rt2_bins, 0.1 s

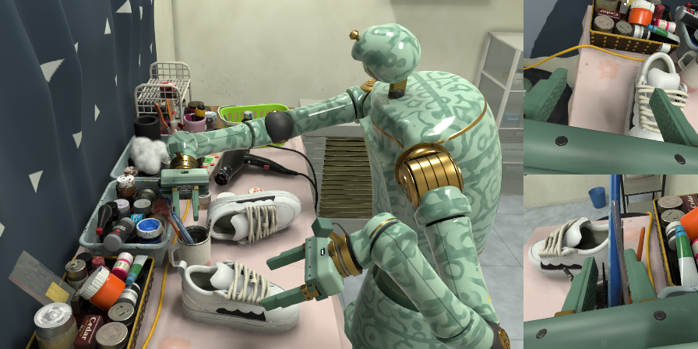R 655 184 158, -14 93 -35, 99 16 4, 30. L 470 452 204, 86 -9 -50, -10 -99 0, 91. Camera 509 1079 770, -2 -87 -49, -100 1 2

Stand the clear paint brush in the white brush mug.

0 128 128 128 128 128 128 186 128 128 128 128 128 128 45
